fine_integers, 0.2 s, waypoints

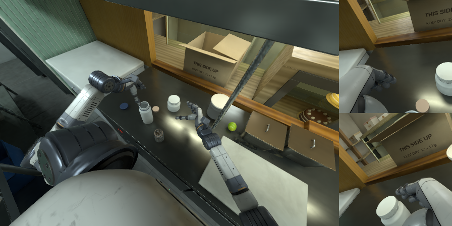R 437 207 159, -3 94 -33, 100 5 2, 96, tips 15 -12 123, 21 105 124, 4 107 125, -12 107 121, -27 101 104. L 339 413 229, 22 -19 -96, -83 -56 -8, 94, tips 15 8 124, 21 -101 126, 4 -101 125, -13 -102 121, -28 -101 104. Head 37 54. Camera 97 44 650, 46 35 -81, 61 -80 0
43708,20707,15873,-14048,-14950,-10245,9600,1527,-1228,12299,2086,10538,12432,405,10662,12503,-1221,10721,12148,-2726,10124,10389,33913,41303,22922,26783,-14452,4372,9436,1548,808,12383,2134,-10132,12552,413,-10125,12528,-1285,-10204,12118,-2783,-10086,10405,6505,9502

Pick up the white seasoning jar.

43733,20704,15847,-14062,-14946,-10243,9578,1528,-1235,12327,2127,10516,12401,410,10667,12498,-1215,10720,12146,-2801,10431,10175,31898,41791,22520,26795,-14389,4273,9484,1545,896,12455,2128,-10127,12554,390,-10106,12539,-1290,-10191,12120,-2786,-10099,10398,6505,9500
